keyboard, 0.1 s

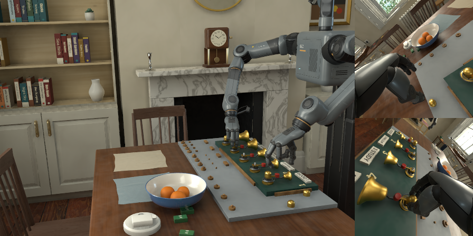R 274 569 1719, 1 100 0, -13 0 -99, 17, tips 16 29 123, 25 63 125, 6 63 124, -13 41 58. L 357 472 1196, 0 100 0, 98 0 19, 63, tips 17 -7 124, 27 -86 125, 6 -87 125, -13 -40 67. Base. Camera 654, -1 24 97, 100 3 0

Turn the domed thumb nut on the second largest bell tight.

R> r1 e11 x15 thumb 1 0 1
